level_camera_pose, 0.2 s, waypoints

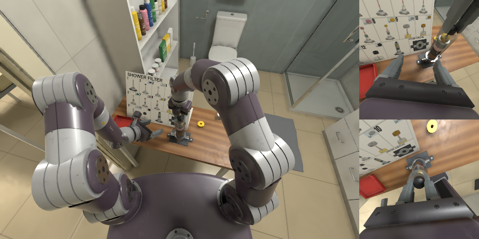R 2 597 414, 0 100 0, 90 0 -44, 29. L -128 634 381, 51 61 60, 76 0 -65, 78. Base. Head 0 56. Camera 820, 0 83 56, 100 0 0
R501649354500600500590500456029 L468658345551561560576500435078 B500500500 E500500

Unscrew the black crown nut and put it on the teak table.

R501649353500600500600500505001
